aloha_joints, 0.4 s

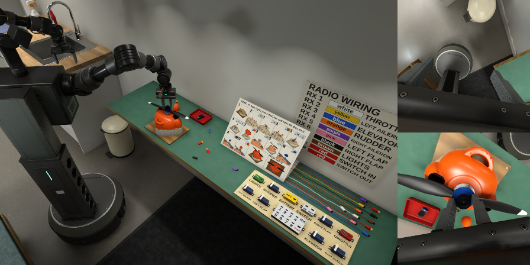R joints 35 135 -74 110 -51 24 86, 95 -698 172, 0 0 -100, 10 99 0, 31. L joints 143 -13 -133 90 -30 52 -159, 484 -41 289, 0 0 -100, 0 -100 0, 110. Torso joints 722. Base. Camera -1130 -772 1113, 72 -7 -69, -9 -100 0
[2.502, -0.226, -2.323, 1.568, -0.528, 0.901, -2.776, 1.00, 0.603, 2.349, -1.284, 1.928, -0.888, 0.415, 1.503, 0.28, 0.722, 0.000, 0.000, 0.000]

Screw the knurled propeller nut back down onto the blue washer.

[2.501, -0.227, -2.323, 1.567, -0.528, 0.901, -2.776, 1.00, 0.604, 2.351, -1.286, 1.933, -0.887, 0.408, 1.505, 0.25, 0.722, 0.000, 0.000, 0.000]
